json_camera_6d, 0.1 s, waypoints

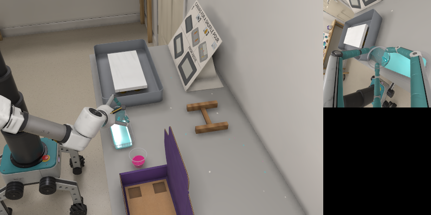R -173 20 1367, 19 -9 98, -6 99 10, 51, tips 0 -31 199, 28 17 199, -28 16 199. Base. Camera 1044, 0 -74 -67
{"arm": {"position": [-0.173, 0.020, 1.367], "rotation": [0.980, 0.078, -0.183, -0.060, 0.993, 0.099], "gripper": 0.051, "thumb": [0.000, -0.031, 0.199], "index": [0.028, 0.017, 0.199], "middle": [-0.028, 0.016, 0.199]}, "base": [0.000, 0.000, 0.000]}

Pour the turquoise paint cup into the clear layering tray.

{"arm": {"position": [-0.172, 0.019, 1.373], "rotation": [0.981, 0.047, -0.187, -0.073, 0.988, -0.137], "gripper": 0.036, "thumb": [0.000, -0.020, 0.196], "index": [0.015, 0.007, 0.195], "middle": [-0.014, 0.007, 0.196]}, "base": [0.000, 0.000, 0.000]}
